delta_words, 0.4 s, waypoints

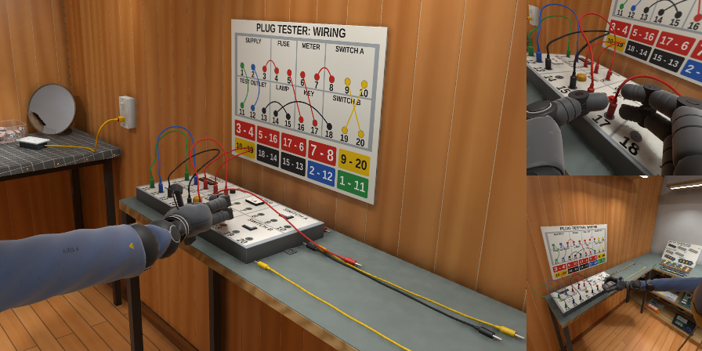R -125 466 1244, 27 8 96, 94 -22 -25, 14, tips 0 -19 158, 15 18 160, -15 18 160. Base. Camera 546, 0 30 95, 100 -1 0

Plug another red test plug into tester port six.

R left 5 up 32 near 42 tipleft 1t500499500i500499500m500500500 B500500500
